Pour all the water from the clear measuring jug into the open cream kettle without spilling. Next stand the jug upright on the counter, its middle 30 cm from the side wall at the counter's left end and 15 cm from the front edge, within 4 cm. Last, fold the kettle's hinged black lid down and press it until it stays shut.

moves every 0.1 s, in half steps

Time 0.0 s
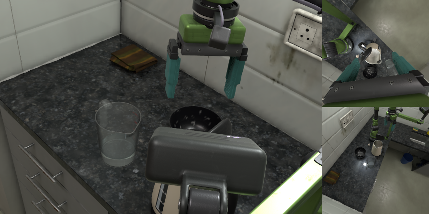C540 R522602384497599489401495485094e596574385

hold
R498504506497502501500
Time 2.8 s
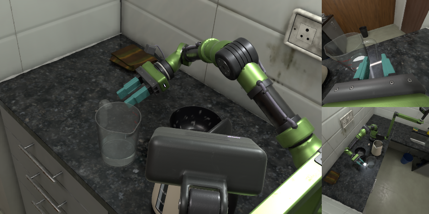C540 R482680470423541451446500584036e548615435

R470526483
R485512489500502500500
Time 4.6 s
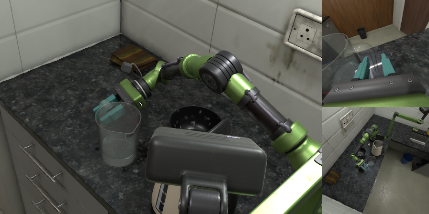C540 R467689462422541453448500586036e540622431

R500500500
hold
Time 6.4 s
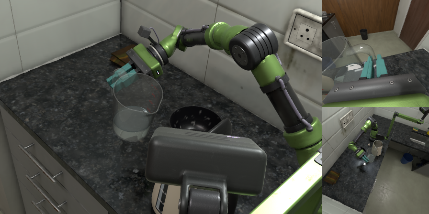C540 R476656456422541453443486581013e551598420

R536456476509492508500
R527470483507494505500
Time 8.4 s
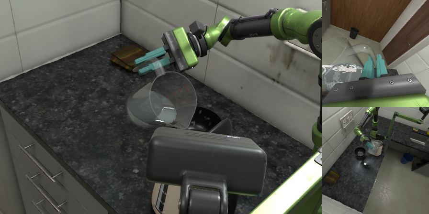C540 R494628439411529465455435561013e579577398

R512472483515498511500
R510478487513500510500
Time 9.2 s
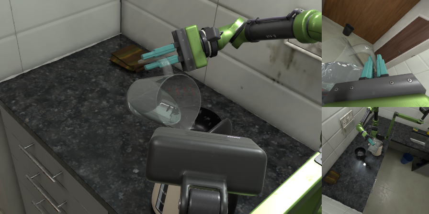C540 R497621434407522470466419547013e589575392

R508488492510500507500
R506488492508500508500
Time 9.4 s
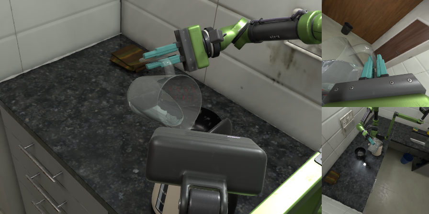C540 R498620433406520471468416544013e590575391

R507490490508500508500
R509490489508500506500
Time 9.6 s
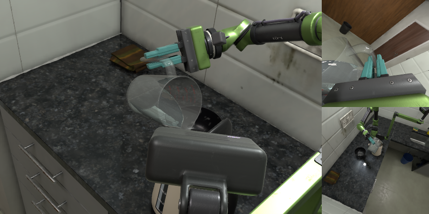C540 R499619432406519472470414542013e592575390

R509488489508498506500
R507488490509498508500
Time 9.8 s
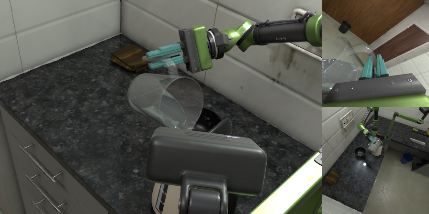C540 R500618431406517472472412538013e594574389

R507490490509500508500
R507490488508500506500
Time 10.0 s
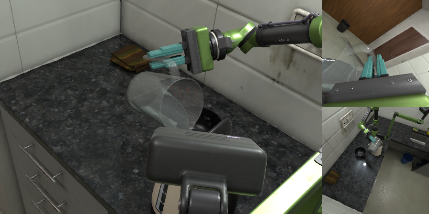C540 R500617430405516472475410536013e595574388

R509488489508500506500
R509488489509500508500
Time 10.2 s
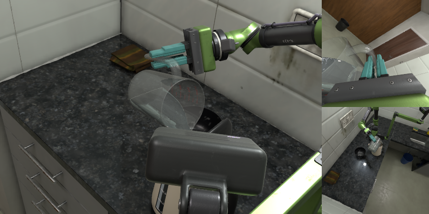C540 R501616429405515473477408533013e597574387

R509490489509500508500
R509490489508500506500
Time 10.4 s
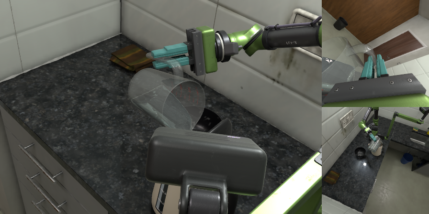C540 R502615428404513474480406529013e599574386

R509490489508500506500
R509488489509500508500
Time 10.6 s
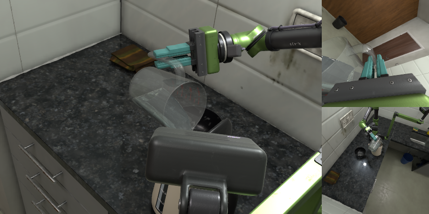C540 R503614426404511474482405525013e601575385

R507490488509500508500
R507490488508500506500
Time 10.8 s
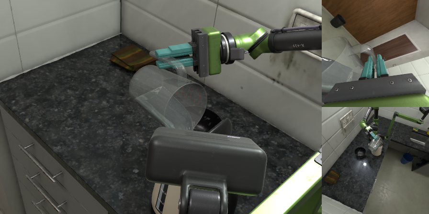C540 R504613425404509475485403522013e603575384

R509490489508500506500
R510490487509498508500
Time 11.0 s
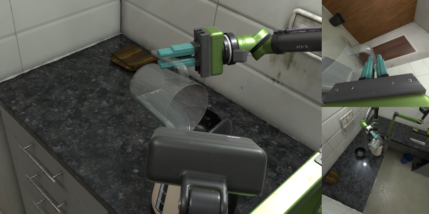C540 R505612424403508475488403519013e605575383

R510492487509498508500
R510492487510500507500
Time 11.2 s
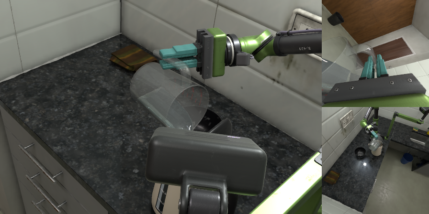C540 R506611423403506475490402516013e606575382

R510490487510500507500
R511490485509500508500
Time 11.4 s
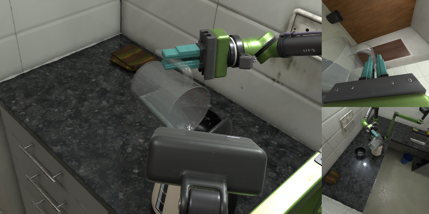C540 R507610421403505475492401512013e608576381

R512490483511500509500
R514490482513500510500
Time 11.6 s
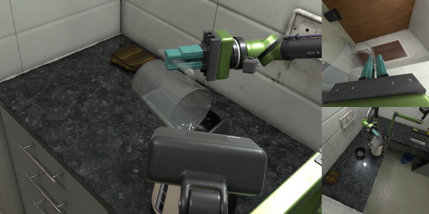C540 R508609419403502475496400508013e610576380

R515490480515500511500
R516490478515500511500
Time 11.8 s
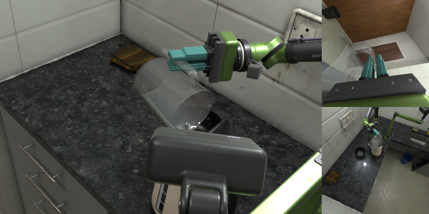C540 R511608417403499475501400501013e613577378

R517490477516500513500
R518490477516500513500
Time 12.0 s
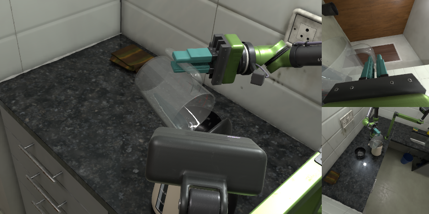C540 R512607414403496475506400495012e616578377

R516492478513500510500
R512494483510498507500
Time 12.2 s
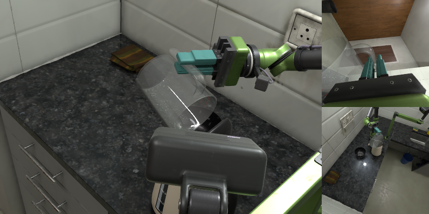C540 R514606413403494475508401492012e619579375

R508498491507498505500
hold
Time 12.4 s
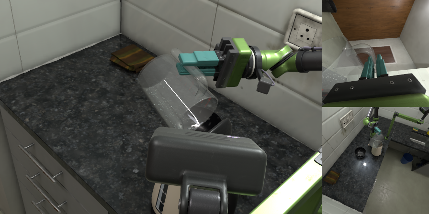C540 R515606411404493474511401489012e620579375

R501500498
hold
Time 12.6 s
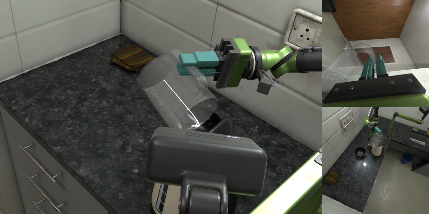C540 R515606411404493474511401489012e620579375

hold
hold
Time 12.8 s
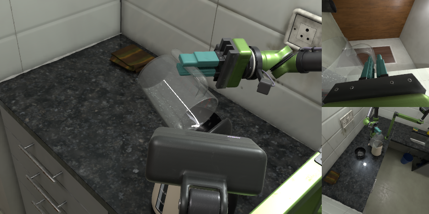C540 R515606411404493474510401489012e620579375

hold
hold
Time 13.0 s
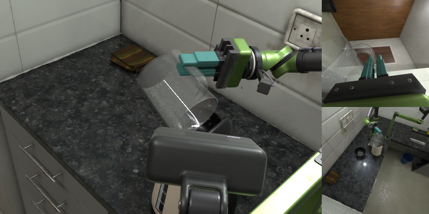C540 R515606411404493474510401489012e620579375

hold
R500498500502502501500
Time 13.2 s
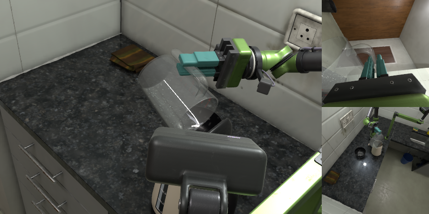C540 R515606411404493474510401489012e620579375

hold
R500500500500500500500
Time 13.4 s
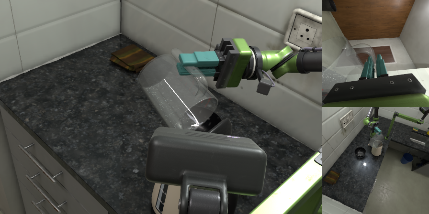C540 R515606411403493475511401488012e620579375

hold
hold
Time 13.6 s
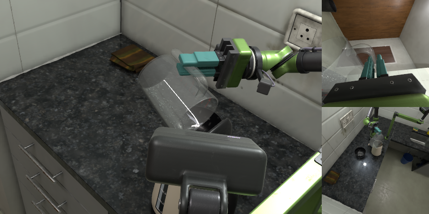C540 R515606411404493475510401489012e620579375

hold
hold
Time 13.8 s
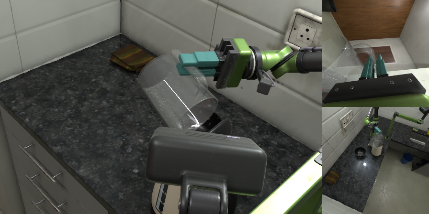C540 R515606411404493475510401489012e620579375

hold
hold
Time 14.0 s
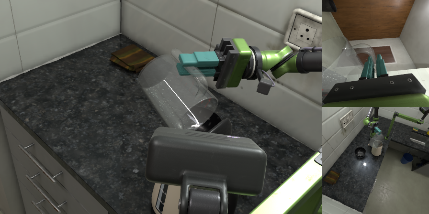C540 R515606411404493475510401489012e620579375

hold
hold
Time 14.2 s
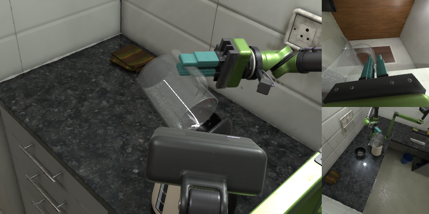C540 R515606411404493475510401489012e620579375

hold
hold
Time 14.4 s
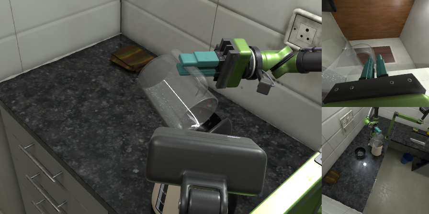C540 R515606411404493475510401489012e620579375

hold
hold
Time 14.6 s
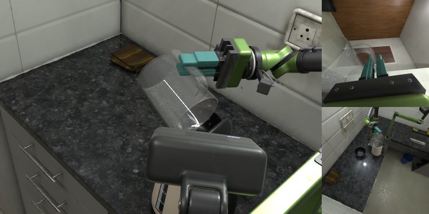C540 R515606411404493475510401489012e620579375

hold
hold
